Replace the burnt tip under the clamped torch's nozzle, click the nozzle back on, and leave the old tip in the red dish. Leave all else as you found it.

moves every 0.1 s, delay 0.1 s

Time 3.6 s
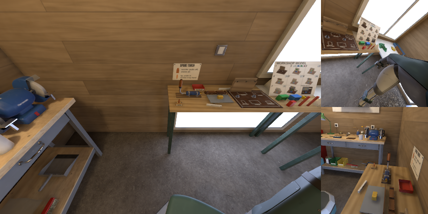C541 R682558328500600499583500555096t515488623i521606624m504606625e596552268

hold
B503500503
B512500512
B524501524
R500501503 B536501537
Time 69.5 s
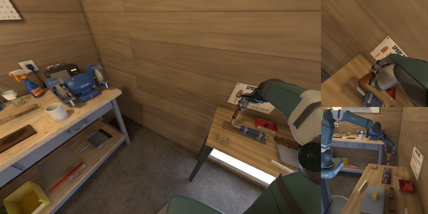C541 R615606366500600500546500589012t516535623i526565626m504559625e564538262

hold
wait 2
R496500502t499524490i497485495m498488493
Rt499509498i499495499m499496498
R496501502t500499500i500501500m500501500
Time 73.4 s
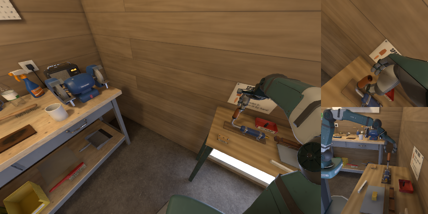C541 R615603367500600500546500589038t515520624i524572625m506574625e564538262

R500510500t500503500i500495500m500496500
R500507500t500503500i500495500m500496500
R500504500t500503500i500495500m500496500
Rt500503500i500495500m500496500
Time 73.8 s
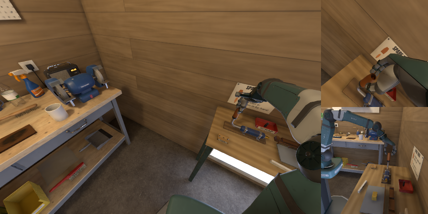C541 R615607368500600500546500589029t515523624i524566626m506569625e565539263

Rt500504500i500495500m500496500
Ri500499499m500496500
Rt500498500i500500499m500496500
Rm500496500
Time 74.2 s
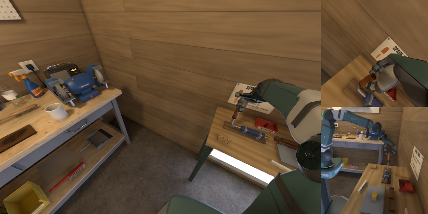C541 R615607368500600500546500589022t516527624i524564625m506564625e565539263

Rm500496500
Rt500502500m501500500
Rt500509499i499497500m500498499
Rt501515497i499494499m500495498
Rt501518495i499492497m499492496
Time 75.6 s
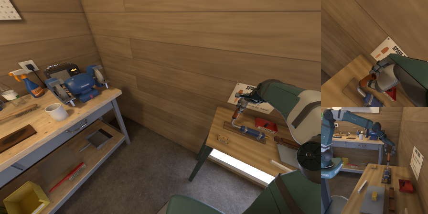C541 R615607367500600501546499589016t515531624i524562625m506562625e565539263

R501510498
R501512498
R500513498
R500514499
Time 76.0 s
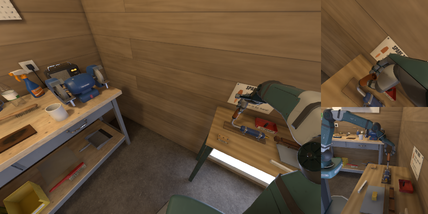C541 R615607367501600502547498588016t515531623i524562625m506562625e565539263

hold
hold
R500507499
R500501499
R500498499
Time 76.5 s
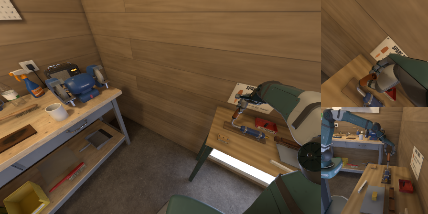C541 R615607367501600501547498588016t515531623i524562625m506562625e565538262

R500497499
R500496499
hold
hold
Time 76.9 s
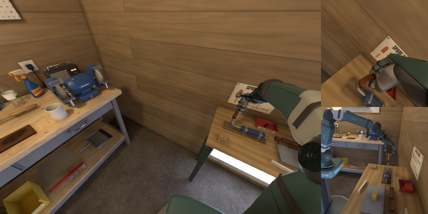C541 R615607367500600500547500589016t515532623i524562626m506562626e564538262

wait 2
R500498499t501511497i499494498m500493497
Rt500501500i500499500m500499500
Rt500498500i500502500m500502500
R500497499t500496500i500504500m500504500
R500489499t500489500i500511499m500512499
R500479499t500488500i500513499m500513499
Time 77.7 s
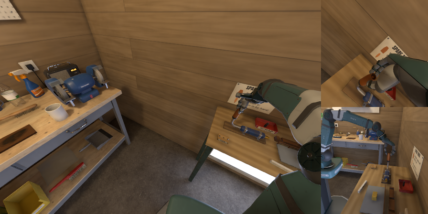C541 R615606367500600500547500589020t515529624i524565626m506564626e564538262

R500467494t500492501i500509500m500509500
R500460487500501500500i500503500m500503500
R499461475500503500500
R499468467500504500500
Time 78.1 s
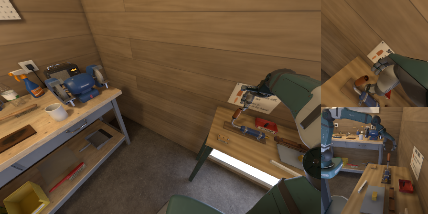C541 R615594364500600500547500588042t515519624i524576625m506576625e563537259

R499478468500503500500
R499486476499502500500
R501492485499502500500
R501496491
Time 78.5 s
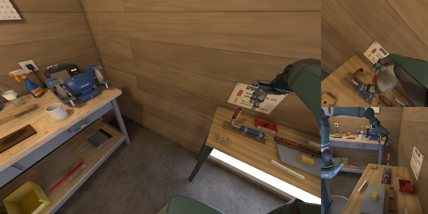C541 R615584352500600500551499586042t515519625i524576625m506576625e558535249

hold
hold
hold
hold
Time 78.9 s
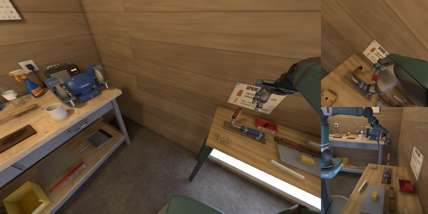C541 R615583350500600500552500586042t515519625i524576625m506576625e557535247

hold
hold
hold
hold
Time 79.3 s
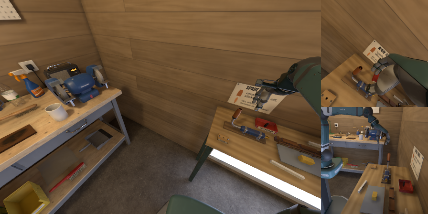C541 R615583350500600500552500586042t515519625i524576625m506576625e557535247

hold
hold
hold
hold
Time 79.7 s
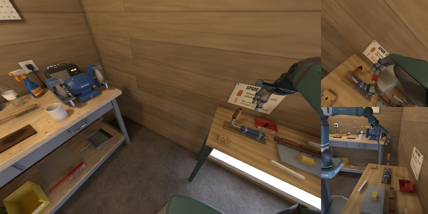C541 R615583350500600500552500586042t515519625i524576625m506576625e557535247

done
